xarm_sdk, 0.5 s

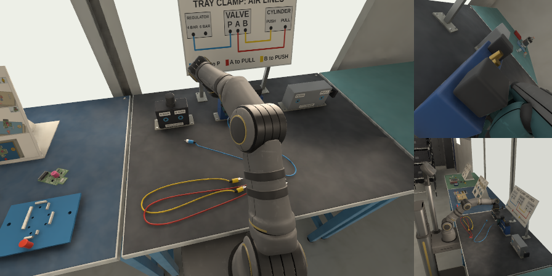R 550 -60 57, -5 0 -100, -11 -99 1, 7, tips 9 29 104, 17 49 106, 3 49 106. Base. Head -12 49. Camera 15 142 555, 64 -14 -75, -21 -98 0
arm.set_servo_cartesian([549.5, -59.8, 57.0, 179.5, 2.7, -6.6])
arm.set_gripper_position(71)
arm.move_thumb(8.9, 29.4, 104.0)
arm.move_index(17.0, 48.8, 106.3)
arm.move_middle(2.8, 48.6, 106.0)
base.move(0.0, 0.0, 0.0)
head.move(-11.9, 48.9)

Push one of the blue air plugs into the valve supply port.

arm.set_servo_cartesian([546.7, -58.3, 63.2, 179.7, 2.4, -6.2])
arm.set_gripper_position(166)
arm.move_thumb(9.1, 23.9, 104.1)
arm.move_index(16.4, 54.7, 105.7)
arm.move_middle(2.4, 54.2, 105.5)
base.move(-0.1, 0.0, 0.0)
